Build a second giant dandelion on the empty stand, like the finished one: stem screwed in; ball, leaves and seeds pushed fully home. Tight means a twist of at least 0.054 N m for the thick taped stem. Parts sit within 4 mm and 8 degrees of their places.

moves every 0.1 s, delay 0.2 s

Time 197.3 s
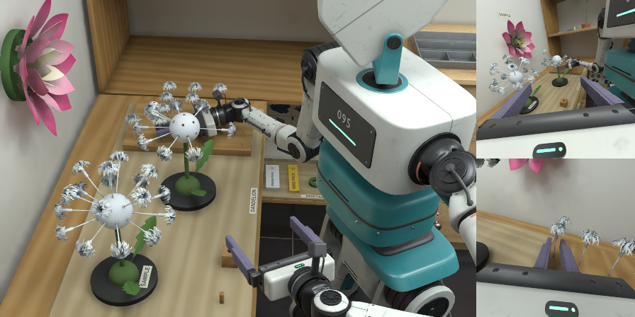C536 R440773648404516479479500598021e548751602 L513715478461517591592500539128e609693394

hold
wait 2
R500493500
R501484500
R501474500
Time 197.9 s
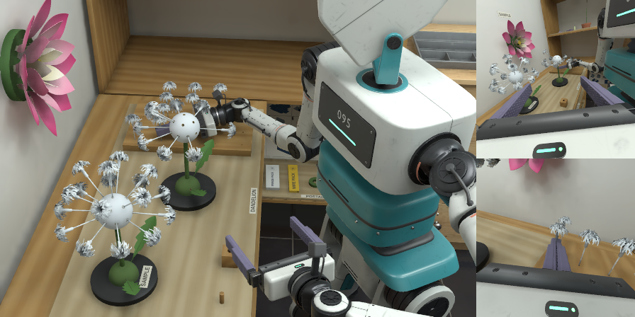C536 R440773648404516479479500598001e548751602 L513715478461517591592500539128e609693394

R502466501502499500500
R507456501508494502500e507496513
R513449500515489504500e507492522
R515445493520484504500e508487530
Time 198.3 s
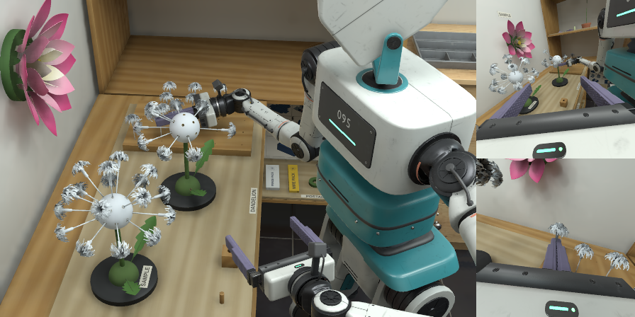C536 R440763648404516479479499598001e552751603 L513715477461517591592500539128e609693394

R514444482523480503500e506484534
R511446472524479502500e502481535
R508451465523478500500e498479535
R507457458523478498500e493476535
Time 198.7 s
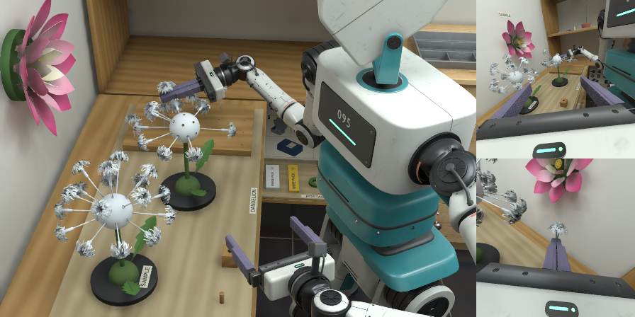C536 R445742646408519466462475589001e555746615 L513715478462517591592500539128e609693394

R507462454523478496500e488473535
R509468450523478494500
R511473448524478492500
R514480446525478491500
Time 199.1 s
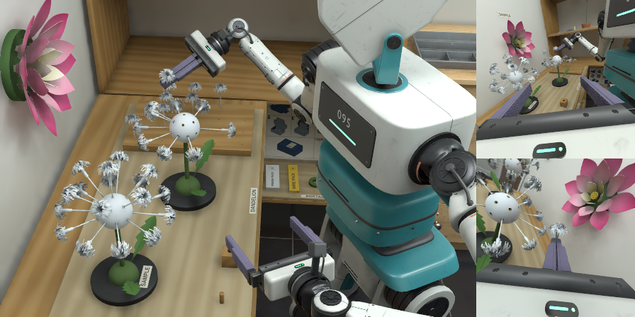C536 R449722630423537448436449558001e552735631 L513715478462517591592500539128e609693394

R517487447526477490500
R522495450526477489500
R525501454526478488500
R529506459527479488500
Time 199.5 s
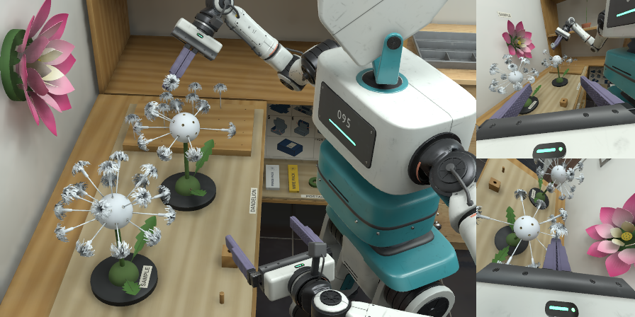C536 R455711604452570447416447505001e541716645 L513715478461517591592500539128e609693394

R532509463528480488500
R536513468528480488500
R538516471527480488500
R537518475527482489500
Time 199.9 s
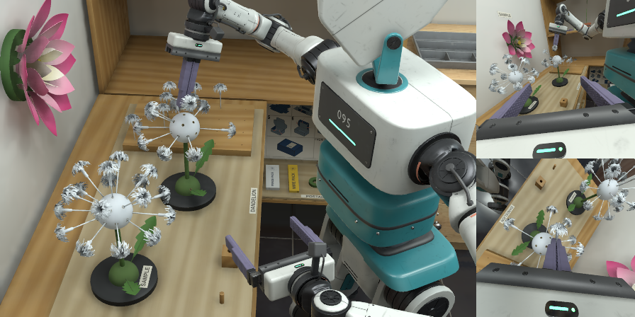C536 R468713585481594472413471459001e524689651 L513715478461517591592500539128e609693394

R536519478526483490500e457431456
R532525483524484491500e457449447
R527533490521485492500e461466444
R514533500513490495500
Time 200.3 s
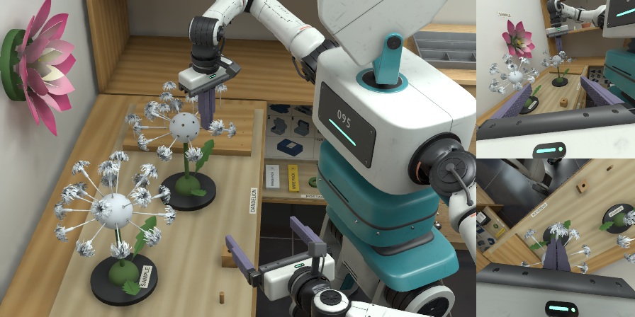C536 R484721575500599513427509432001e506656638 L513715478461517591592500539128e609693394

R501528508504496498500
R495518511500499499500
R494509508
R493503505499500500500
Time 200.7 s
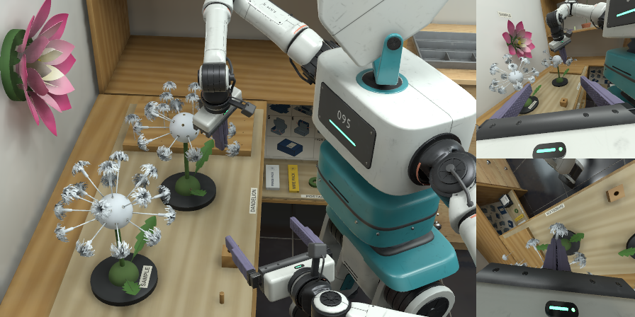C536 R491734574504593536439531427001e494648622 L513715477461517591592500539128e609693394

R493500504
R496500504
hold
hold
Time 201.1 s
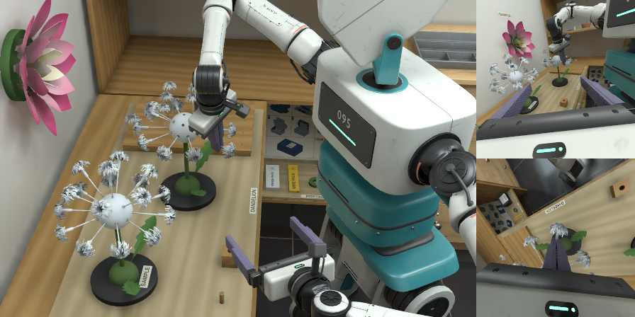C536 R488736577505594535440531426001e495651625 L513715477461517591592500539128e610693394

hold
R499499500
R497499501
R495499502
R495499503
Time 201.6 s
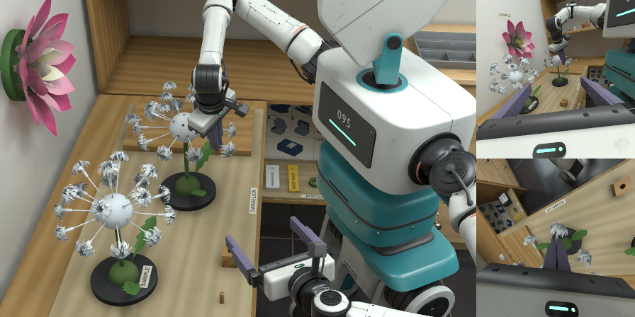C536 R488736578505594535440530426001e495651625 L513715478461517591592500539128e609693394

R495499503
R496499503
R495500504
R495501504
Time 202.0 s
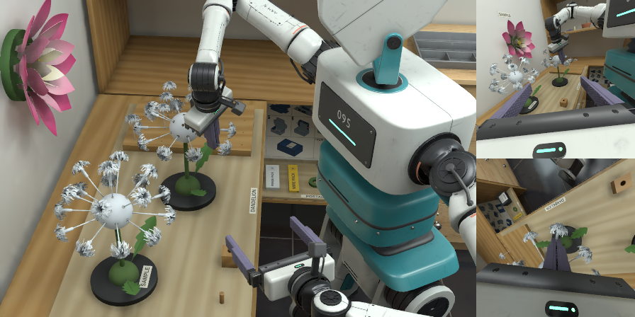C536 R486736579505594535439531426001e496651626 L513715478461517591592500539128e609693394

R495501503
R495500503
R495500504
R496500503
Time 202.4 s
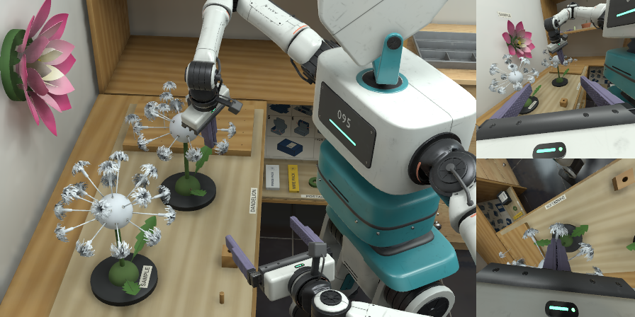C536 R484736580505594535439530427001e497652627 L513715478461517591592500539128e609693394

R498500502
hold
hold
R499500500500500500513
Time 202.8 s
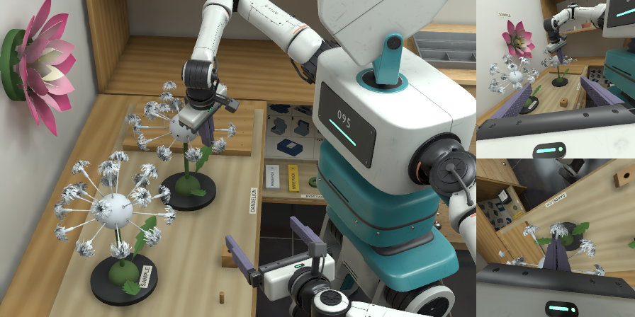C536 R483736582505594535439531427001e497652628 L513715478461517591592500539128e609693394

hold
hold
hold
hold
hold
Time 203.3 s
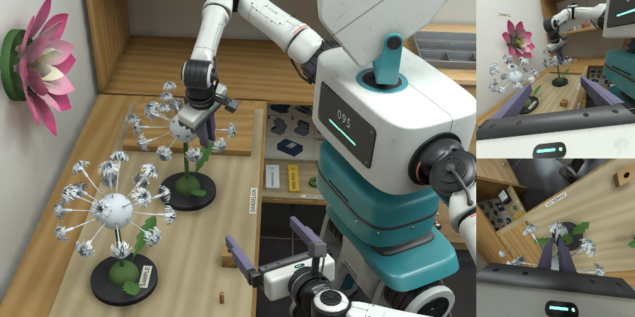C536 R482736582505594535439530427014e497652628 L513715478461517591592500539128e609693394

R500493497
R499484494
R497473491497502502500e505493502
R494466491493505503500e510499510
R488469498485510506500
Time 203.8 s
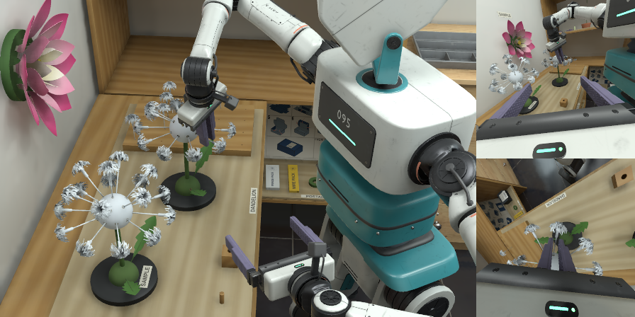C536 R482733581505594535439530426014e497651628 L513715478461517591592500539128e609693394

R482476505478516510500
R477484511474520512500
R473490515473521513503
R470493519474522513500
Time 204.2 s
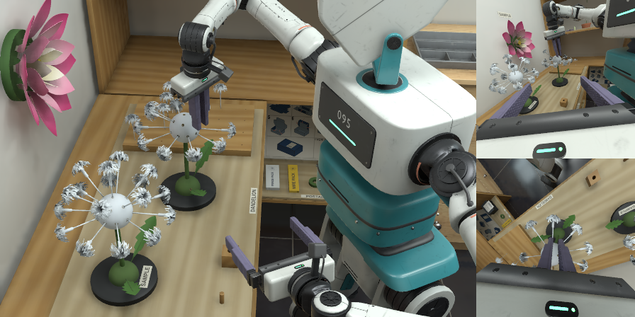C536 R477719579499599513427508433014e507658639 L513715477462517591592500539128e609693394

R469493523475523513500
R469494527475524512500e536566502
R468495531476525512504
R469498537477525512500
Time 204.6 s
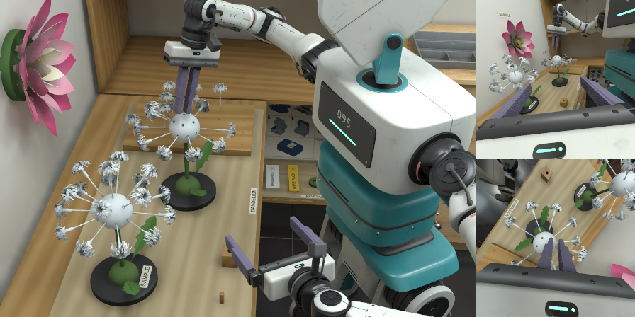C536 R464715588477595476411470465014e524690650 L513715478462517591592500539128e609693394

R470500541477526511500
R473505546477527510500
R476510551478528510503
R481516554478528510500
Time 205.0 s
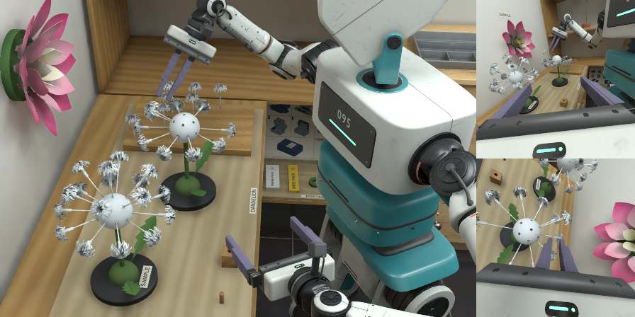C536 R451714603449575458414450515018e538714646 L513715478461517591592500539128e609693394

R485521556479528509500
R490527556481529507500
R496532554482528506500
R502538550482528505500
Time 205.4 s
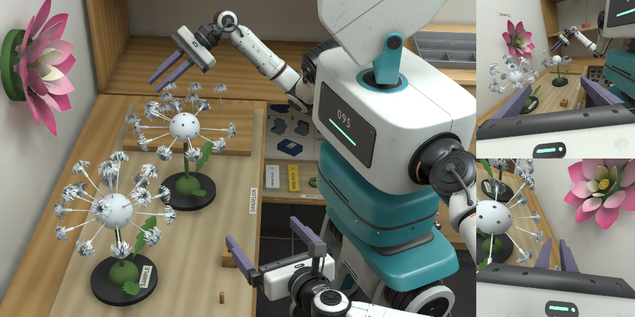C536 R443721627423552463438453563021e550733633 L513715478461517591592500539128e609693394

R506542547483527504503
R511546541485527502500
R516550535485527501500
R518553528486526500500e507517453
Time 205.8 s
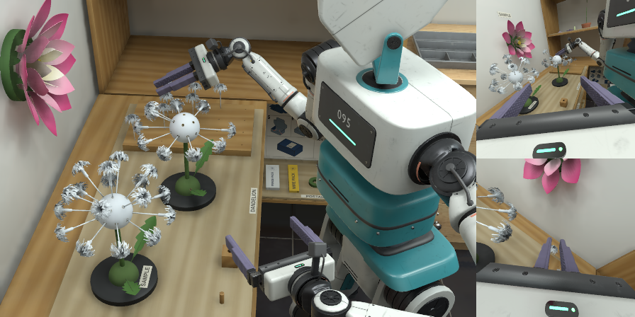C536 R443737649409538486474472593021e557745617 L513715478461517591592500539128e609693394

R518554521487524499500e501514454
R510546513490520499500
R500536508493514498500
R486525507496507499500
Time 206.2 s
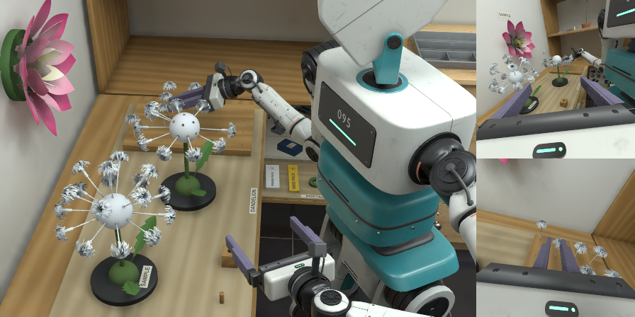C536 R450757661408538511508491599024e560752598 L513715478461517591592500539128e609693394

R477516507
R477510506
R484507505
R491504502
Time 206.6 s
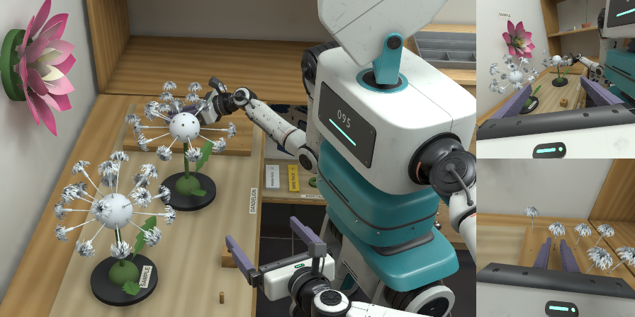C536 R446772665411540523525501597024e554753593 L513715478461517591592500539128e609693394

hold
hold
hold
hold
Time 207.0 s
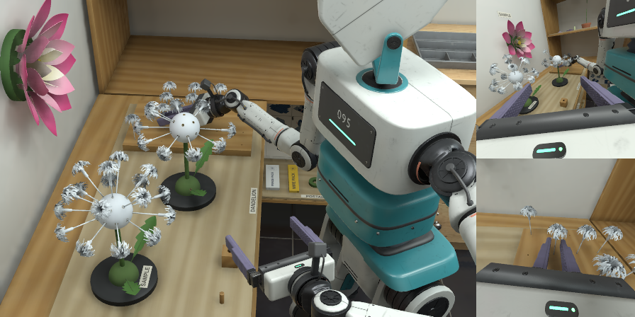C536 R441774667411540523525500597024e551753595 L513715478461517591592500539128e609693394

R500500500500500500476
hold
hold
hold
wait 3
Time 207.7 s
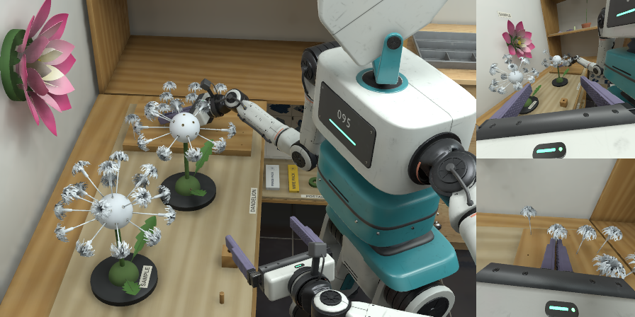C536 R441774667411540523525500597001e551753595 L513715478461517591592500539128e609693394

hold
R500492500
R500483500
R501472500e496500501
R501462499501498500500
